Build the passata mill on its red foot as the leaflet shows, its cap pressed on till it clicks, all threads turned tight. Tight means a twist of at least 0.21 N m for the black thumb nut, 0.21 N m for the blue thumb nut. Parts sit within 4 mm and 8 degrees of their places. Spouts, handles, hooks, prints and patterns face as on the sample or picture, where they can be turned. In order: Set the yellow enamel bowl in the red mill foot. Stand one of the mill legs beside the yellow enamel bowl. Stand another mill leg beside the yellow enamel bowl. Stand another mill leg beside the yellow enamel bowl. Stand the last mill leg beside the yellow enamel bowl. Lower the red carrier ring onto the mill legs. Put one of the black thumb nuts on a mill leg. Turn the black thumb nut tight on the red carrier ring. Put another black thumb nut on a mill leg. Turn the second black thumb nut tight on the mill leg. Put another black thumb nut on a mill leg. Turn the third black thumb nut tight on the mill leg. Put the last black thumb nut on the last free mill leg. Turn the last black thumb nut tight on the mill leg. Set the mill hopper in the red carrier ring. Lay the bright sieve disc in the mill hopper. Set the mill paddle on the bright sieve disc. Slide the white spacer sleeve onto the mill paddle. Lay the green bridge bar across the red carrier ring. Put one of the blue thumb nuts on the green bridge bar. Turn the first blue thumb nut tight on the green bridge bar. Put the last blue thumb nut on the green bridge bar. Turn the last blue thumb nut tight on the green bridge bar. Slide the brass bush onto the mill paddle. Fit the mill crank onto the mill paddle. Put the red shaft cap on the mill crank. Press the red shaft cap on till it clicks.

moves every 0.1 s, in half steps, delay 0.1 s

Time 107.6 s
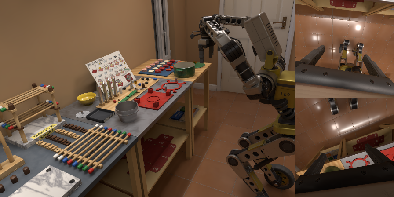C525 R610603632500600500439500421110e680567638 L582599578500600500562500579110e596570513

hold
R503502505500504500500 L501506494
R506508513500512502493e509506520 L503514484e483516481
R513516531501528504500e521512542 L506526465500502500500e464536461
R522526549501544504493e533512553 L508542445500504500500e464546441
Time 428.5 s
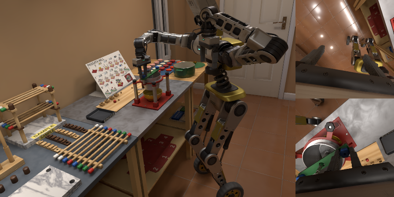C525 R484622593500600500416500446027e505571662 L567580500500600500478500598110e618560463

R500502500500608500500
R500502500500608500500
R500502500500610500500e502488498
R498502500500610500500
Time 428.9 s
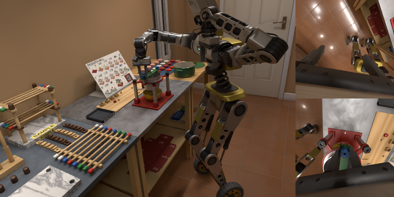C525 R484622593500600500403500526027e505569662 L567580500500600500478500598110e618560463

R498502500500608500500
R498502500500608500500
R498502500500610500500
R498502500500610500500e503484496
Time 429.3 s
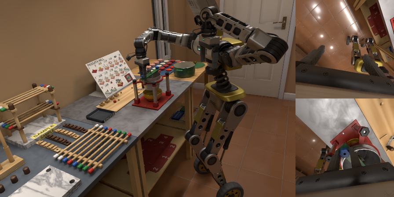C525 R485622593500600500454500589027e505567662 L567580500500600500478500598110e618560463

R498502500500608500500
R498502500500608500500
R498502500500610500500
R498502500500610500500
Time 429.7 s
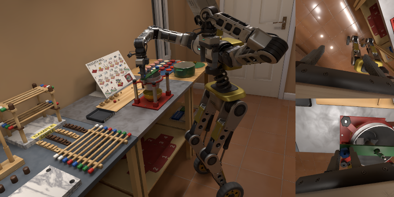C525 R485622593500600500535500594027e506564661 L567580500500600500478500598110e618560463

R500502500500606500500
R500502500500586500500
R500502500500562500500e503488496
R500502500500534500500
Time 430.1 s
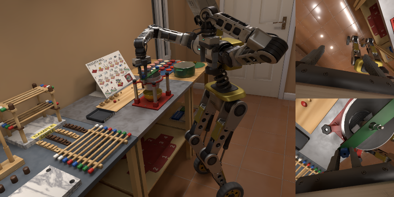C525 R484622593500600500587500549027e506562661 L567580500500600500478500598110e618560463

hold
hold
R500502500500500500510
R500502500500500500509
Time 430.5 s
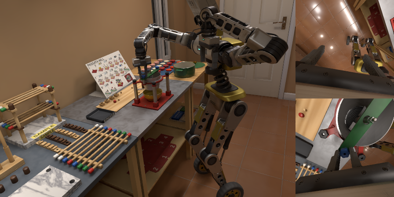C525 R484622593500600500596500529027e507561661 L567580500500600500478500598110e618560463

hold
hold
R500498500500494500500
R500498500500464500500
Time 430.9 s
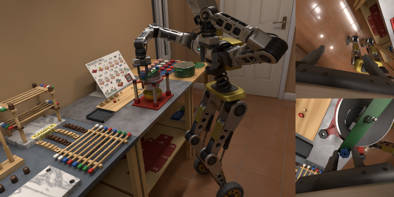C525 R484622593500600500596500529036e507561661 L567580500500600500478500598110e618560463

R500500500500430500500
R500502502500408500500
R500500500500396500500
R500500500500392500500
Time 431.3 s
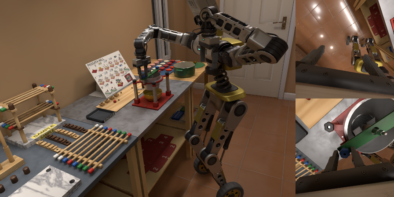C525 R484622593500600500579500561036e506563661 L567580500500600500478500598110e618560463

R500500500500390500500e498506500
R500500500500390500500
R500500498500392500500
R500500500500392500500
